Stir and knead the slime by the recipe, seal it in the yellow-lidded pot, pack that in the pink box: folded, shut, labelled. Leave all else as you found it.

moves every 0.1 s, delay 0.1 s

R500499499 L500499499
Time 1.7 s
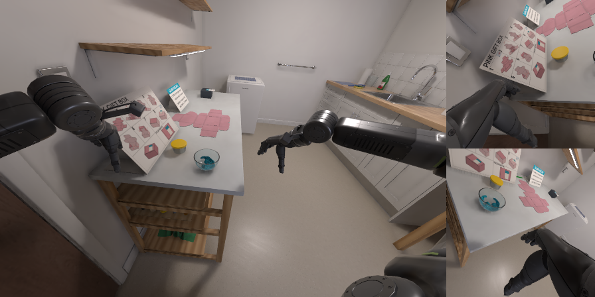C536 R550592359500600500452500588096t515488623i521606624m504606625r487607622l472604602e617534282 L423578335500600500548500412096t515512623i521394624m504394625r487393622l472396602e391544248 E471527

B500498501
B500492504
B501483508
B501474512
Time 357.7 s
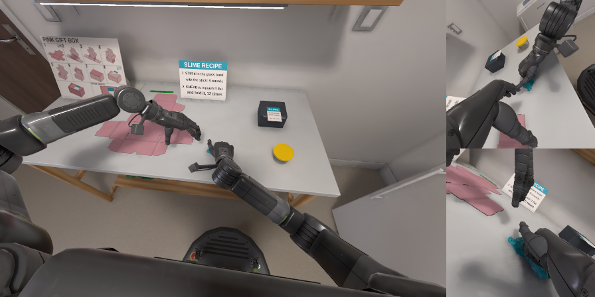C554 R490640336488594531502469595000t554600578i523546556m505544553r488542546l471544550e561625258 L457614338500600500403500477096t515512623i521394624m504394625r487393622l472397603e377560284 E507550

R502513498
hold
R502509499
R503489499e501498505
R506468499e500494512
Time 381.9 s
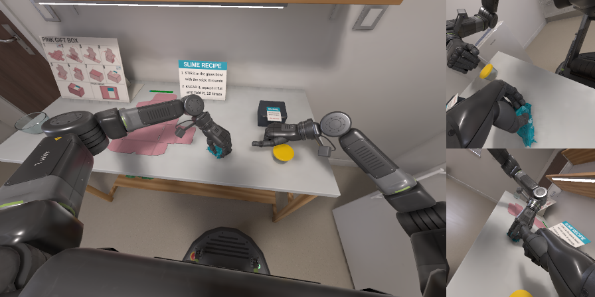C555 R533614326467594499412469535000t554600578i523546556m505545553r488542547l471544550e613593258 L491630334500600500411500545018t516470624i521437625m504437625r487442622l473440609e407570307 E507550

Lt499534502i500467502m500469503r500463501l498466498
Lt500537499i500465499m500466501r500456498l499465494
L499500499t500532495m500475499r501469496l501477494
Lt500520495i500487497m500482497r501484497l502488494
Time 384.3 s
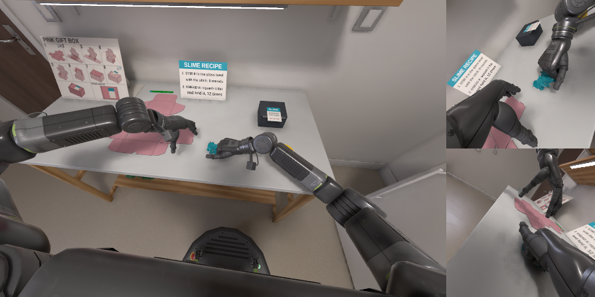C554 R492641332466594500411468534000t554600578i523546556m505544552r488542547l471544550e585609272 L457614338501600500445501417096t515512623i521396625m504394625r488393622l472395602e374557281 E507550

hold
hold
R503499498
R503478498
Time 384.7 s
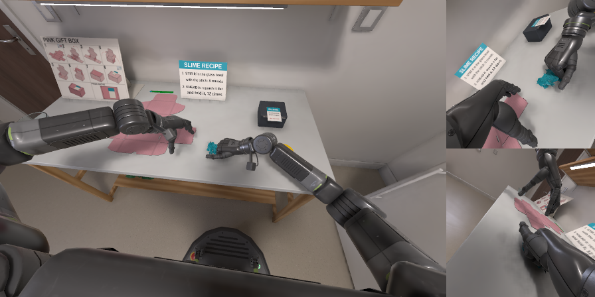C554 R492640332467594500411469534000t554600578i523546556m505545553r488542547l471544550e585608272 L456614338501600500448501415096t515512623i521396625m504394625r488393622l472395602e374557280 E507550

R508461497
R519453496
R532461493
R542468491 L502498498
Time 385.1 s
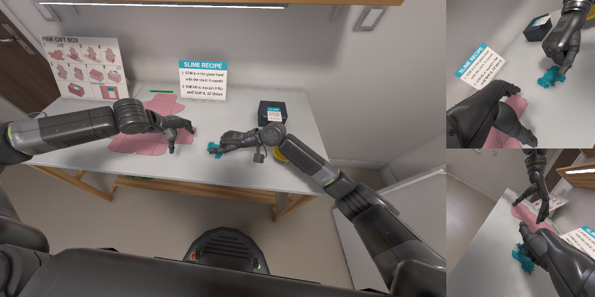C555 R499625330467594499411469534000t554600578i523546556m505545553r488542547l471544550e593603272 L456614338501600500447500415096t515512623i521396625m504394625r488393622l472395602e374557280 E507550

R548472490
R549474490
R538479492
R520489495
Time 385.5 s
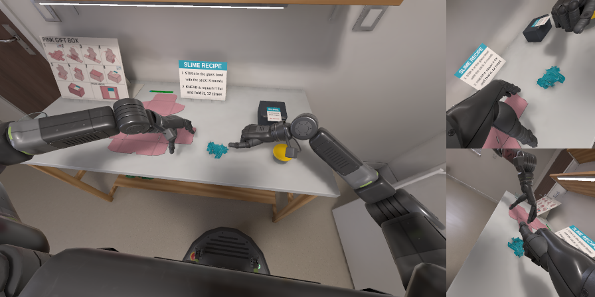C555 R518614326467594500411469534000t554600578i523546556m505545553r488542547l471544550e605597265 L456614338501600500447500415096t515512623i521396625m504394625r488393622l472395602e374557280 E507550

hold
hold
hold
R504499501500511499500 L523502499500491501500t500499500i500501500r500501500l500501501
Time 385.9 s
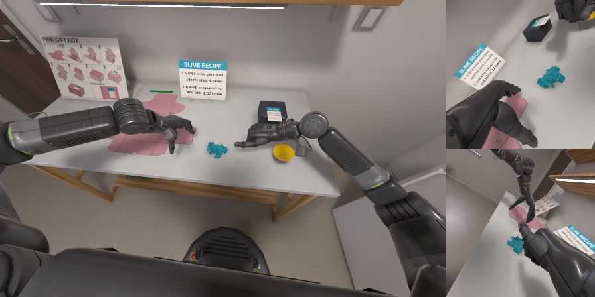C555 R519614326467594499411469534000t554600578i523546556m505545553r488542547l471544550e606596265 L456614338501600500447500415096t515512623i521396625m504394625r488393622l472395602e374557280 E507550

R508499503500523499500 L546505500500481501500t500494502i500503501m500501500e536508545
R510500505500528500500 L560506500500476501500t500499500i500499500m501500500r500501500
R510499505501528501500 L558506500500476501500i500496499m500501500
R508499505501528500500 L547511500501481500500
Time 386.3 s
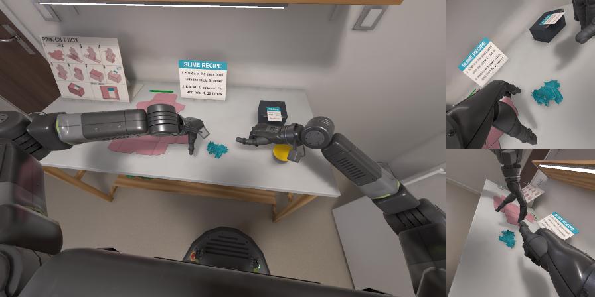C555 R522614328469595510428470563000t554600578i523546556m505545553r488542547l471544550e610597259 L476616338500600499475499403096t515510624i521398625m504394625r488394622l472396603e392562299 E507550

R507499504501529500500 L533517499501486500500
R506498504500529500500 L517524499500492500500e524516511
R507498505500528500500 L506527499500497500500e511513503
R506499506501528500500 L500519499
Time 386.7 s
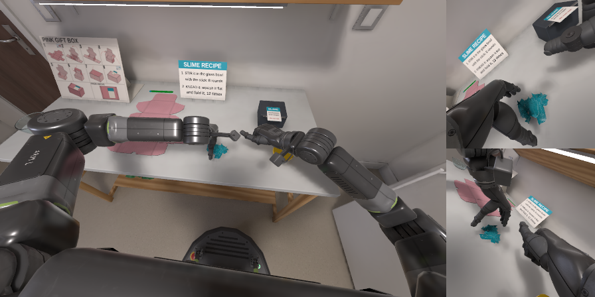C555 R526614331475594522459470586000t554600578i523546556m505545553r488542547l471544550e606603256 L486626338499600499488499401096t515511623i521396625m504395625r488394622l472396603e404569306 E507550

R507500506501529499500
R507499506500529499500 L499500499
R507499505500527500500
R504499502500517500500
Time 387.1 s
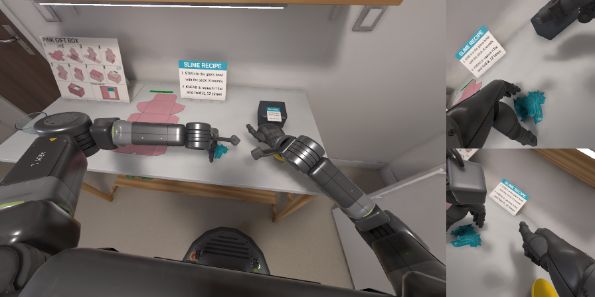C555 R529613334485594530496469595000t554600578i523546556m505545553r488542547l471544550e596611257 L486628338500600500488500401096t515511623i521396625m504395625r488394622l472396603e404569305 E507550

R501499500500507499500
hold
R500500499
hold
